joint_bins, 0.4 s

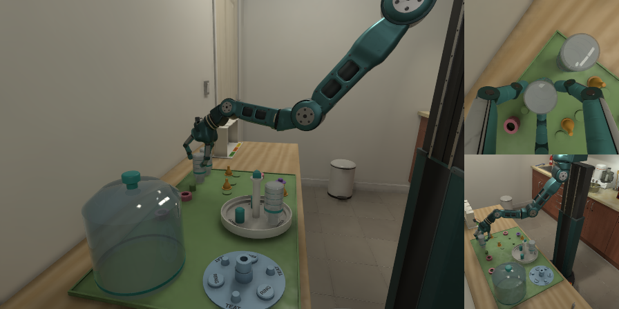R joints 20 31 67 17 -43 144, 656 -197 103, 28 -20 -94, -96 -11 -26, 50, tips 0 -34 152, 29 17 152, -29 17 152. Torso joints 800. Base. Camera 383 749 421, 14 -94 -30, -99 -15 -1

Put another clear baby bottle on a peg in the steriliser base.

128 128 128 128 128 128 57 128 134 126 121 124 125 137 123 125 128 128 128 128
